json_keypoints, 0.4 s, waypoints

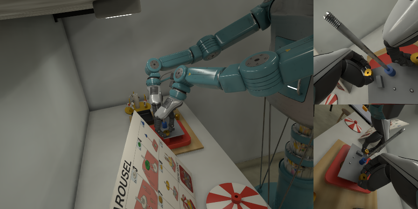R 597 -134 882, 0 0 -100, 19 98 0, 19, tips 15 29 125, 24 63 125, 6 64 126. L 582 -12 883, 0 0 -100, -86 -51 0, 19, tips 16 -29 124, 24 -63 125, 6 -63 126. Base. Camera 624 678 1338, -3 -90 -44, -99 9 -13
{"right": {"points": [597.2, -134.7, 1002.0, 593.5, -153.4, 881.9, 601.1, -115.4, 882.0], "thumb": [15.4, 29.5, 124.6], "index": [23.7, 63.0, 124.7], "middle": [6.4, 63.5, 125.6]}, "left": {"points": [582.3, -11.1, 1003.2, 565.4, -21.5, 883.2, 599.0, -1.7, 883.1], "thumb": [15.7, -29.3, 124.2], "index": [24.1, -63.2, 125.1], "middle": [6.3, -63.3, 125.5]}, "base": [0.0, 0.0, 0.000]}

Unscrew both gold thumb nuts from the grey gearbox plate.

{"right": {"points": [597.8, -133.7, 1001.7, 583.4, -151.9, 881.9, 610.7, -117.0, 881.5], "thumb": [16.1, 26.4, 123.8], "index": [23.8, 66.9, 124.8], "middle": [6.4, 65.8, 124.8]}, "left": {"points": [582.7, -11.1, 1003.1, 559.8, -13.0, 883.2, 605.1, -9.8, 883.1], "thumb": [15.7, -26.6, 124.2], "index": [23.9, -67.4, 125.2], "middle": [6.2, -67.4, 125.7]}, "base": [0.0, 0.1, 0.000]}
